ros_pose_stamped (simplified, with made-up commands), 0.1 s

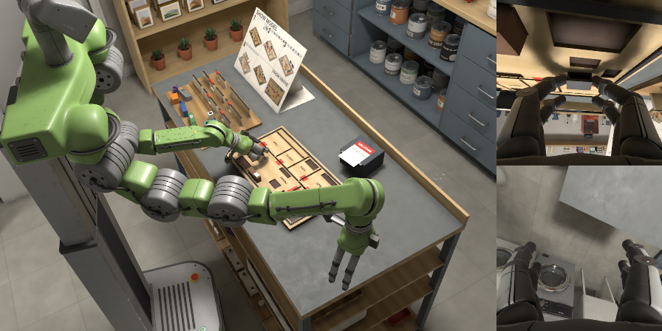R 623 -466 298, 0 0 -100, 76 64 0, 126, tips 18 -74 147, 18 74 147, -18 74 147, -18 -74 147. L 524 231 52, 63 25 -73, -40 92 -3, 34, tips 18 25 147, 18 -25 147, -18 -30 146, -18 30 146. Base. Camera 327 -1055 1353, 8 68 -73, 97 -21 -10
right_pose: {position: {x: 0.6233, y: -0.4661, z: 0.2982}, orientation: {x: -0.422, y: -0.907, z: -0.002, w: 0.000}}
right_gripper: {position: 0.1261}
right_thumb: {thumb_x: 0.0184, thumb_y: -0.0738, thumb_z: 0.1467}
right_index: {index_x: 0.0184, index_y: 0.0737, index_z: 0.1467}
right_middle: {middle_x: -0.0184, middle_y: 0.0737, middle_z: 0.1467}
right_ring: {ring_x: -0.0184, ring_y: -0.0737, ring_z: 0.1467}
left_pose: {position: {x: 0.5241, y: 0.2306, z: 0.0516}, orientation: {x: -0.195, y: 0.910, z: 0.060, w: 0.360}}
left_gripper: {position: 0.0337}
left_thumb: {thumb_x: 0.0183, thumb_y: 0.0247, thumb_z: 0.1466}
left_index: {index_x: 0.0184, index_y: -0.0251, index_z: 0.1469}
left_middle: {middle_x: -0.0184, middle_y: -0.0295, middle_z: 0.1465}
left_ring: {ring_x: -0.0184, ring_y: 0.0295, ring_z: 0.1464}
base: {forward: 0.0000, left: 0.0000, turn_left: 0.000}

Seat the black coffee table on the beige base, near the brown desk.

left_pose: {position: {x: 0.5241, y: 0.2305, z: 0.0509}, orientation: {x: -0.195, y: 0.910, z: 0.060, w: 0.360}}
left_gripper: {position: 0.0328}
left_thumb: {thumb_x: 0.0183, thumb_y: 0.0248, thumb_z: 0.1466}
left_middle: {middle_x: -0.0184, middle_y: -0.0293, middle_z: 0.1464}
left_ring: {ring_x: -0.0184, ring_y: 0.0293, ring_z: 0.1464}
base: {forward: 0.0001, left: -0.0001, turn_left: 0.000}
